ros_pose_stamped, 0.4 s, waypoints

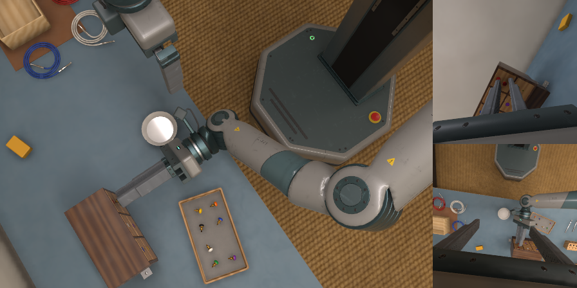R 600 -64 1203, 0 0 -100, 0 100 0, 128. L 790 52 933, 100 0 0, 0 -57 -82, 20. Camera 672 226 1803, -12 -18 -98, -83 56 0
right_pose: {position: {x: 0.5995, y: -0.0643, z: 1.2028}, orientation: {x: 0.000, y: -1.000, z: 0.000, w: 0.001}}
right_gripper: {position: 0.1280}
left_pose: {position: {x: 0.7896, y: 0.0525, z: 0.9329}, orientation: {x: -0.628, y: 0.326, z: -0.626, w: 0.326}}
left_gripper: {position: 0.0205}

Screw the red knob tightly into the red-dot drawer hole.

right_pose: {position: {x: 0.5994, y: -0.0645, z: 1.2027}, orientation: {x: 0.000, y: -1.000, z: 0.000, w: 0.000}}
left_pose: {position: {x: 0.7895, y: 0.0524, z: 0.9331}, orientation: {x: -0.704, y: -0.021, z: -0.710, w: -0.018}}
